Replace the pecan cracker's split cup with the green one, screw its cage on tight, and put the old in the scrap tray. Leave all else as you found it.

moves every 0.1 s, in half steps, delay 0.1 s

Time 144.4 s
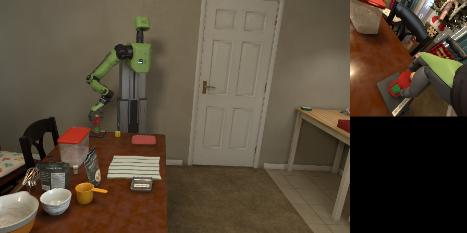C516 R361660752503600500404503473051t514513624i521578625m503580625r488575622e340600818

R494500501498578512500
R497500500499546507500
R494500501500516503500
R493498502500502503500t502520497i499485498m501491498r500496499
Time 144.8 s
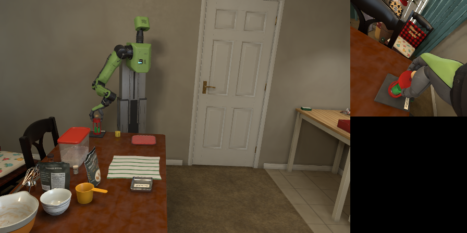C516 R361660752498600499401498511051t514515624i521580625m503582626r488576622e349606813

hold
Rt502515498i499489499m501493499r500497499
R493498499502496501500t500505500i500496500m500498500r501500500
R494498498502494501500t499499500i500501500m500501500r500502500
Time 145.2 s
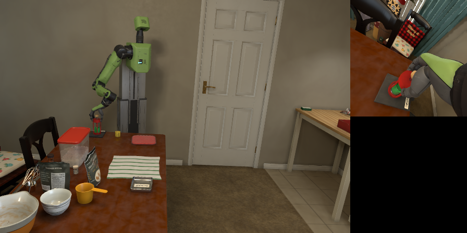C516 R361660752498600499401498510052t515514624i521580625m504582626r487574621e349605813

R494500498500490500500t499498500i500502500m500503500r500504500
R496500499501482498500t499498500i500503500m500504500r500505500
R496498499501462496500t500497500i500505500m500505500r500505500
R498498499501438493500t500494500i500505500m500503500r500510500
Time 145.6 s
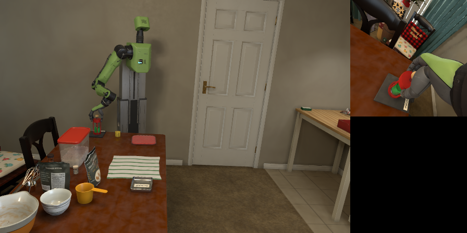C516 R360660751500600500400500493060t514510624i521584626m504586626r488580622e345603815

R499498502502414494500
R503498503501398496500t500496500
R507500501500390497500t500499500
R509500502498388499500t500501500
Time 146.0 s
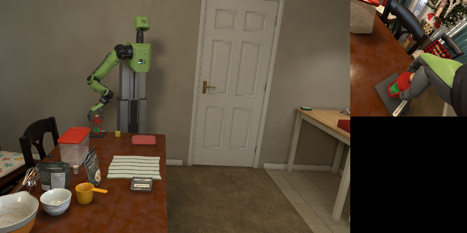C516 R360660752502600503423504436067t515505624i521587626m504587626r487588622e329590822

R507500504500388500500
R506500505500388500500
R505500504501388498500
R503500505501392498500
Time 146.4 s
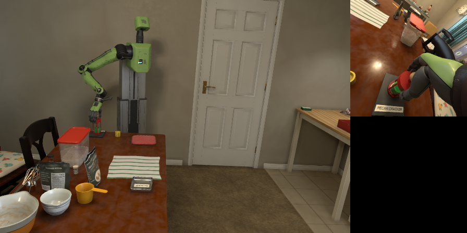C516 R361660753498600503508503400066t515506624i521587625m504587626r487588622e315566814

R502500504500410497500
R502500504497426495500
R499498507491434495500
R496498507488440496500
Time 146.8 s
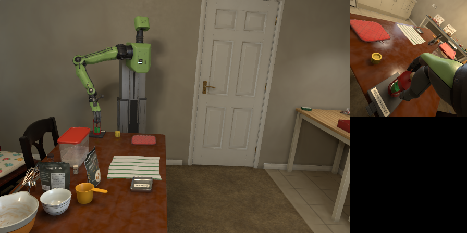C516 R362660753499600500559501420066t515506624i521587625m504587626r487588622e313556805

R496498505491464498500
hold
hold
R500498500500500500500
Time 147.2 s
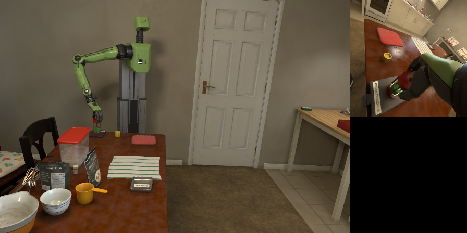C516 R361660754501600495576496435066t515506624i521587625m504587626r487588622e313555803

hold
hold
R500500500500502500500t500505500i500496500m500496500r500496500
R500498500502504501500t500512500i500489500m500489500r500489500
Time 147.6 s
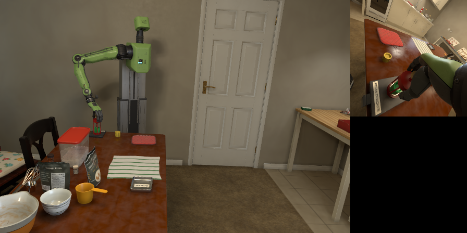C516 R361660754501600496575497434061t515508624i521585626m504585626r488586622e313555803

Rt501506500i499497500m500498499r500494500
R500500500503504500500t500502500i499500500m500499500r500498500
R501502498506514499500t501506500i499496500m500497499r500497500
R503500497507526501500t501515499i500490499m500493499
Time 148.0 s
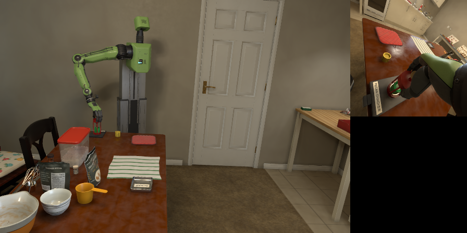C516 R361660754500600498572498430056t514512624i521582626m504583625r488580622e313554803

R505500497507542504500t502522497i500487499m500492499
R504500495506558505500
R504500495505572504500t503523496i500488498m501493499r500498500
R501500496502584501500t503524496
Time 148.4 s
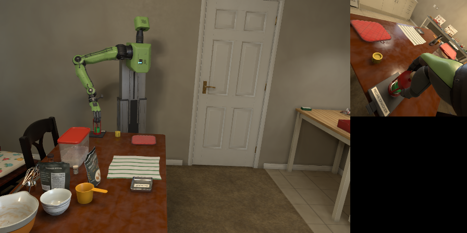C516 R361660753499600503529504404053t514512625i521579625m504580625r488576622e313559808

R498500496500594500500
R498500496500600500500t503524496i499490499
R498500496500602500500
R498500496500604500500
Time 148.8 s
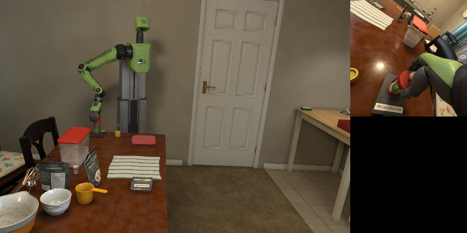C516 R361660752501600503464503407053t515511625i521579625m504579625r488575622e320579820

R497500495503604500500
R497500495502602501500
R497500495500602503500
R498500496499600504500m500496500
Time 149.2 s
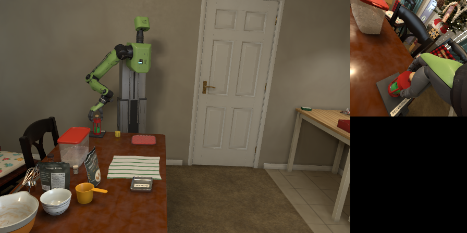C516 R360660752503600501409503459053t514511625i521578625m504579625r488575622e337598820

R497500497495594506500
R498500499492580509500
R498500499495546506500
R497500497497516503500t506525496m500494499
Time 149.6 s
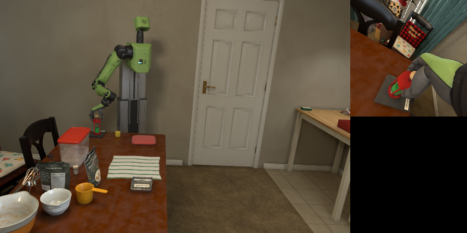C516 R360660752497600496401498515052t512513624i521580625m504581626r488575622e348605813

hold
hold
R495500496502498501500t505518498i500491499m500495499
R495500496504494501500t501506500i500497500m500498500
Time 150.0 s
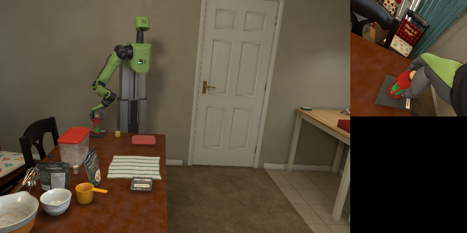C516 R360660752497600497401498515053t513513624i521580625m503581626r488575622e349606813

R494500495506490499500t499499500i500501500m500501500r500501500
R494500495504482498500t499498500i500502500m500502500r500503500
R495500496504460495500t500497500i500503500m500504500r500504500
R497500497504436493500t500497500i500504500m500505500r500505500
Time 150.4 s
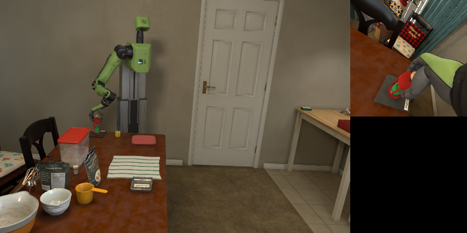C516 R360661751499600500400499498058t513509624i521582626m503583626r488578622e346604814

R500500500504412493500t501496500i500505500m501505500r500510500
R502500501502396494500t502497500
R505500504500390497500m501501499
R507500504498386499500t501500500
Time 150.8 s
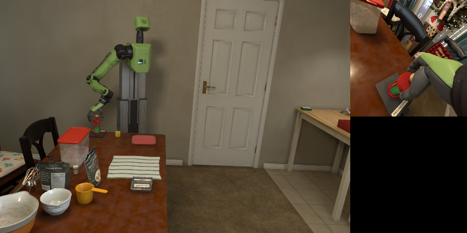C516 R360660752502600503428504431067t515505624i521587626m504588626r488587622e330591822

R507500504498386499500t500501500
R507500504500388500500
R505500504500388500500t500501500
R503500505501390498500
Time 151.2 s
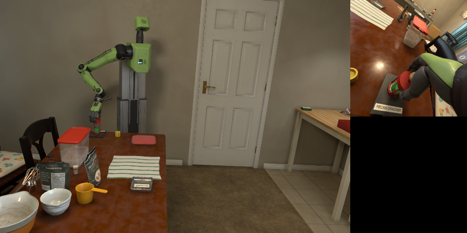C516 R361661753498600503515504401066t515506624i521587626m504587625r488588622e315568814

R502500504500406497500
R499500504498428496500
R499498504498460496500
hold
